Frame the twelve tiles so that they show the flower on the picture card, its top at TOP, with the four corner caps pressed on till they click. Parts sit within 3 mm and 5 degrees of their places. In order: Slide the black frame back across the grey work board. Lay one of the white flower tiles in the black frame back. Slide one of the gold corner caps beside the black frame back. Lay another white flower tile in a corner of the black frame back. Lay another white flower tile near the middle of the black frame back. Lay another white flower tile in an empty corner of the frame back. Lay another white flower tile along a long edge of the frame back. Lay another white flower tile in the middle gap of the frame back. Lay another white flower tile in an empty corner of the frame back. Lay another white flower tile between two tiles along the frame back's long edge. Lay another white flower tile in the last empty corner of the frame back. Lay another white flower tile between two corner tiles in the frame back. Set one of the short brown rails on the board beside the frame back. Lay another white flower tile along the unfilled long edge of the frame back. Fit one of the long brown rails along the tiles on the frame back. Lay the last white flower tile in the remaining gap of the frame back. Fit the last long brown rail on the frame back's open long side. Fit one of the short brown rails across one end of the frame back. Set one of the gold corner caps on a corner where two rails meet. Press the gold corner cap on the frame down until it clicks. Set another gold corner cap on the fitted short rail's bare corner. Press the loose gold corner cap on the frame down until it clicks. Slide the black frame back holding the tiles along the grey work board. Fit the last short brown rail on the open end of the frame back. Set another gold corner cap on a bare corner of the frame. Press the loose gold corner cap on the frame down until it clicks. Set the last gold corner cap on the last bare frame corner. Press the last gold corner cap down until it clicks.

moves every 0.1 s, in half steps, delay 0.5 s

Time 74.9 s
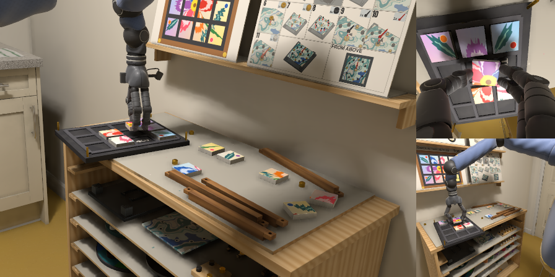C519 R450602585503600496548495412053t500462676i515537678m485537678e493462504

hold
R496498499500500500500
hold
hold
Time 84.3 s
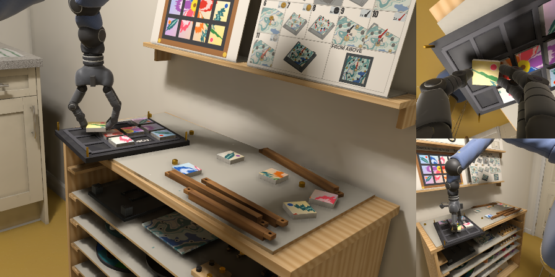C519 R418602577504600503597495526053t500462676i515537678m485537678e475450513

R494498500
R497498500500500500500
hold
hold
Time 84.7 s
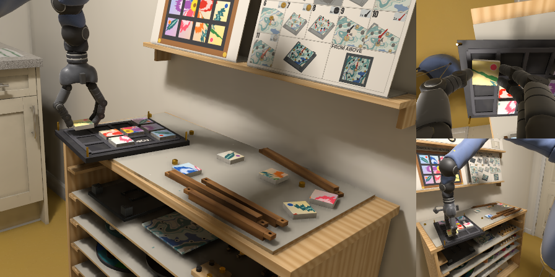C519 R409602579505600503583494555053t500462676i515537678m485537678e467448517

hold
hold
hold
hold
hold
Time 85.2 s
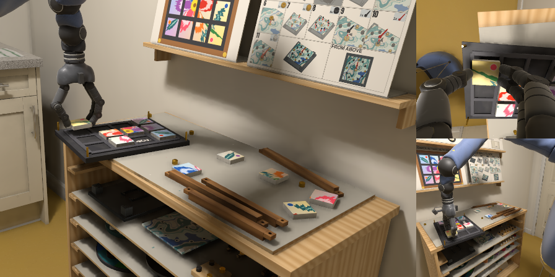C519 R408602580504600503582495558053t500462676i515537678m485537678e466448517

R499498499
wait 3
R499506501500500497500
R497516503
R496520502500500497500
R497516500
R497510500
R497506500t500510498i500493499m500493499
R499502499t500503500i500498500m500498500
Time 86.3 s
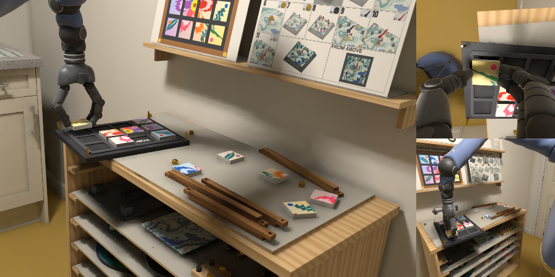C519 R408603580505600503582494558053t500462676i515537678m485537678e465449518

Rt500499500i500501500m500501500
R499500499t500498500i500502500m500502500
Rt500497500i500503500m500503500
hold
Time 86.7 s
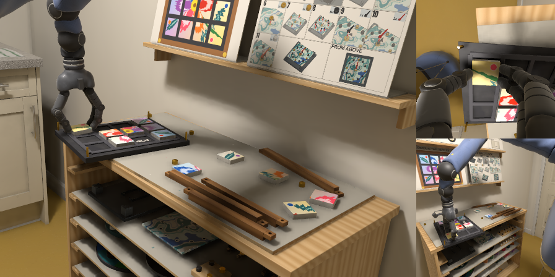C519 R408607580506600503582493557053t500462676i515537678m485537678e464451520

Rt500497500
hold
hold
hold
